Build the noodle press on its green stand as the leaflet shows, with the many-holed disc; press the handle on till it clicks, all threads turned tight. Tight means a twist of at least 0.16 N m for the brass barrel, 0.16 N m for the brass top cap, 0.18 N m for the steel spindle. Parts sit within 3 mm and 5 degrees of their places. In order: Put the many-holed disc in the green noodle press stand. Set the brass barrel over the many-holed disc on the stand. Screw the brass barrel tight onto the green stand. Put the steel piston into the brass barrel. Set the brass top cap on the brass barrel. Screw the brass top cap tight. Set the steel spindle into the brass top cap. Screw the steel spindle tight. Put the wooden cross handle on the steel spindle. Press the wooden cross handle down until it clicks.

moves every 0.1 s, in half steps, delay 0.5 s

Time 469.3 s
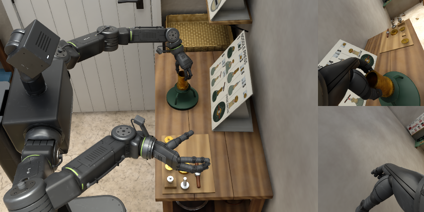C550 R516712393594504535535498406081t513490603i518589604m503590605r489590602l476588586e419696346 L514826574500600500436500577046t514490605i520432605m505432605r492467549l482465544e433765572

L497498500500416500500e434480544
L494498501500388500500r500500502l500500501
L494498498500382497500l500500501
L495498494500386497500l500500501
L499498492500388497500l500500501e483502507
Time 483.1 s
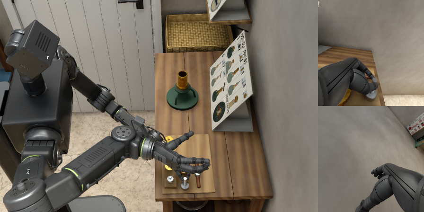C550 R516712392594504535535498406081t513490603i518589604m503590605r489590602l476588586e419696346 L511849449519564425403500476003t513473604i513451605m505463558r492466551l483467547e424809525

L495434545500478500500t502491497i501509497
L497434574500478500500t502489497i502511496m500499499r500499499l500499499
L497438598500478500500t502488496i502512495m500499498r500499499l500499499
L498440614500478500500t502487496i502514495r500499498
L498442624500478500500t503485495i503514494l500500499e475486570
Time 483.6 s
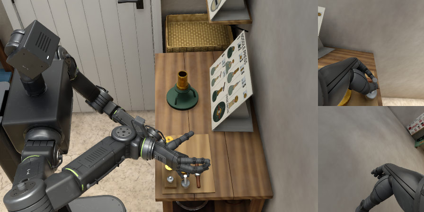C550 R516712392594504535535498406081t513490603i518589604m503590605r489590602l476588586e419696346 L511841450525563427405500468003t512473604i513451606m506463555r492466550l482466545e420811524

L499442626501478498500r500499499e477482574
L497444628501478498500e477478574
L497446628500478500500e476474571
L499446629498478499500e477470570
L498446631498478499500e476468569
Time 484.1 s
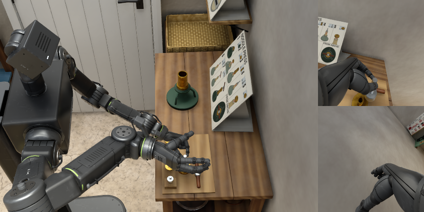C550 R516712392594504535535498406081t513490603i518589604m503590605r489590602l476588586e419696346 L512828470536564432412499453003t512473604i513452605m506462553r492465547l482465543e415810534

L498446631500478500500e477466567
L497446628500478500500e479462564
L497446628500476500500e480458562
L497446628501476498500
L499446626501478498500
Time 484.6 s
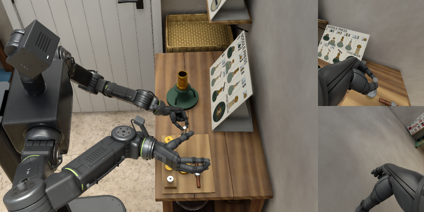C550 R516712392594504535535498406081t513490603i518589604m503590605r489590602l476588586e419696346 L512817497547563438421500439003t513472604i515452605m506462553r492464547l482465543e410805550

L499446626500478500500
L497450628500478500500t504485495
L497456628500476500500e481450548
L498466631501476498500
L499478632500478500500
